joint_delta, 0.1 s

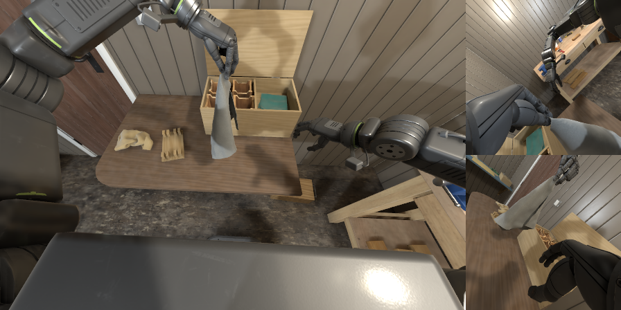R joints 91 85 -101 136 71 -31 15, 425 -199 233, 21 20 -96, 69 66 29, 42, tips 13 12 104, 20 66 105, 6 67 105, -8 34 55, -18 33 50. L joints 100 36 -77 90 126 -73 -39, 488 38 403, -1 -14 -99, 9 99 -14, 0, tips 10 -37 105, 19 -42 105, 4 -43 107, -9 -36 47, -18 -35 43. Torso joints 756. Base. Head 3 57. Camera 123 2 612, 54 3 -84, 5 -100 0

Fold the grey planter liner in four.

R495497499505463506539499t500500500i501499500m499501500l500500500 L503495494492513494480500t505478492i498511495m500512493r500500500l501501501 B500500500
